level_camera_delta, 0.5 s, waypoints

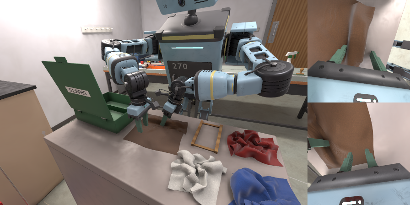R -65 359 505, 3 100 5, -47 6 -88, 37. L 45 402 617, -30 94 17, 49 0 87, 72. Base. Camera 420, -2 44 90, 100 5 0

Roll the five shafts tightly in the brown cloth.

R488488535496501502523 L495498492500500500485
